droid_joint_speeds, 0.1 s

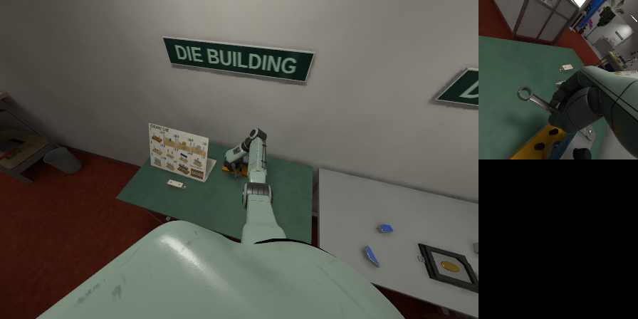R joints -41 40 52 40 -100 -106, 437 484 125, -1 9 -100, -87 50 5, 12, tips 20 39 149, 31 69 150, 8 71 150, -13 52 68. Torso joints 795. Base. Head 47 52. Camera 82 55 918, 42 45 -79, 73 -68 0

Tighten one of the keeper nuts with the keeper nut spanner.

[0.00, 0.01, -0.01, 0.00, 0.01, 0.00, 1.00, 0.000, 0.000, 0.000, 0.000, 0.000, 0.000, 0.000, 0.000, 0.000, 0.000, 0.000, 0.000, 0.000, 0.000, 0.000, 0.00, 0.00, 0.00]
